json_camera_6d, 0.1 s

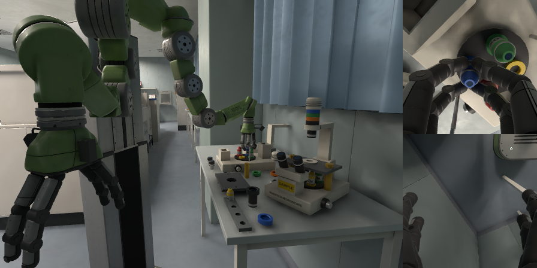R -196 137 329, 1 98 17, 38 -16 91, 126, tips 18 -74 147, 18 74 147, -18 74 147, -18 -74 147. L 271 84 1221, 2 99 17, -58 15 -80, 2, tips 19 9 146, 18 -9 146, -18 -10 146, -18 10 146. Base. Camera 1195, -2 -99 -17
{"right": {"position": [-0.196, 0.137, 0.329], "rotation": [-0.925, -0.052, 0.376, 0.379, -0.165, 0.911], "gripper": 0.126, "thumb": [0.018, -0.074, 0.147], "index": [0.018, 0.074, 0.147], "middle": [-0.018, 0.074, 0.147], "ring": [-0.018, -0.074, 0.147]}, "left": {"position": [0.271, 0.084, 1.221], "rotation": [0.813, 0.086, -0.577, -0.583, 0.148, -0.799], "gripper": 0.002, "thumb": [0.019, 0.009, 0.146], "index": [0.018, -0.009, 0.146], "middle": [-0.018, -0.010, 0.146], "ring": [-0.018, 0.010, 0.146]}, "base": [0.000, 0.000, 0.000]}

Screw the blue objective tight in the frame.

{"right": {"position": [-0.196, 0.137, 0.329], "rotation": [-0.925, -0.052, 0.376, 0.379, -0.165, 0.911], "gripper": 0.126, "thumb": [0.018, -0.074, 0.147], "index": [0.018, 0.074, 0.147], "middle": [-0.018, 0.074, 0.147], "ring": [-0.018, -0.074, 0.147]}, "left": {"position": [0.270, 0.086, 1.223], "rotation": [0.680, 0.115, -0.724, -0.733, 0.125, -0.668], "gripper": 0.000, "thumb": [0.019, 0.005, 0.146], "index": [0.018, -0.005, 0.146], "middle": [-0.018, -0.006, 0.146], "ring": [-0.018, 0.005, 0.146]}, "base": [0.000, 0.000, 0.000]}
